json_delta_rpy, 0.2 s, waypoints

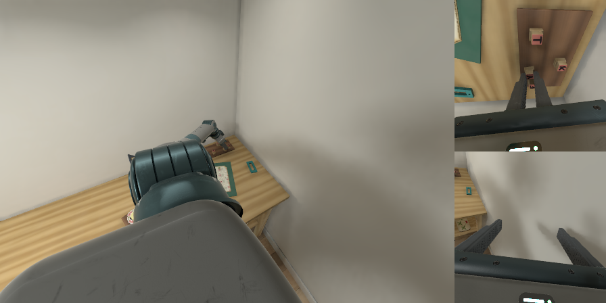R 529 -141 641, 60 57 -57, 79 -52 31, 128. L 409 837 39, 42 10 -90, -22 97 0, 16. Base. Head 66 46. Camera 87 75 849, 28 63 -72, 91 -41 0

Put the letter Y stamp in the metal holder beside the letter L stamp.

{"right": {"position": {"x": 0.0, "y": -0.6, "z": -0.1}, "rotation": {"roll": 0.1, "pitch": 0.0, "yaw": 0.0}}, "left": {"position": {"x": -5.5, "y": -8.7, "z": 39.5}, "rotation": {"roll": 3.9, "pitch": 4.0, "yaw": -5.9}, "grip": 0.00}, "base": {"forward": -0.1, "left": -0.1, "turn_left": 0.0}, "head": {"pan": -0.1, "tilt": 0.0}}
